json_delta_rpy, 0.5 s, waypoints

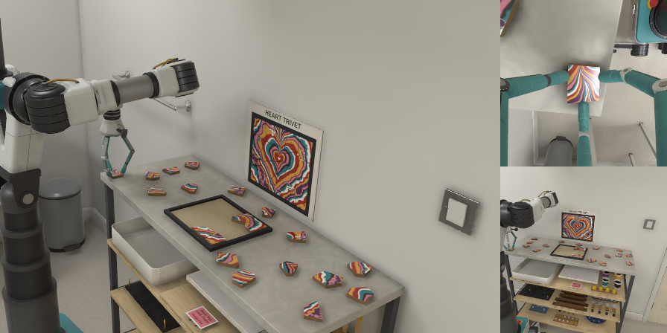R 390 97 19, 0 0 -100, -84 54 0, 43, tips 0 -28 199, 24 14 200, -24 14 199. Base. Camera -549 -1445 792, 68 63 -38, 70 -72 6

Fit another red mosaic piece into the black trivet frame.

{"arm": {"position": {"x": 0.3, "y": 0.1, "z": 4.8}, "grip": 0.12, "thumb": {"thumb_x": 0.0, "thumb_y": 11.4, "thumb_z": -2.8}, "index": {"index_x": -12.9, "index_y": -8.0, "index_z": -4.0}, "middle": {"middle_x": 12.7, "middle_y": -8.1, "middle_z": -4.2}}, "base": {"forward": 0.0, "left": -0.1, "turn_left": 0.0}}
